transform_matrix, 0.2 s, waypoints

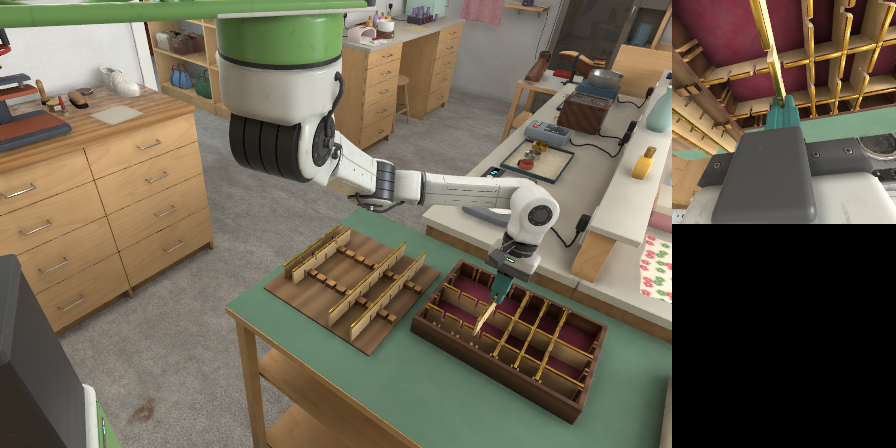R 808 -58 941, -16 -7 -99, 40 -92 0, 4. Base. Camera 151 -481 1616, 39 71 -59, 89 -45 4
matrix: 0.902 0.402 -0.159 0.808 0.396 -0.916 -0.066 -0.058 -0.172 -0.003 -0.985 0.941; gripper: 0.004
base: 0.000 0.000 0.000

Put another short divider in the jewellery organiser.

matrix: 0.893 0.425 -0.151 0.810 0.419 -0.905 -0.071 -0.061 -0.166 0.000 -0.986 0.934; gripper: 0.000
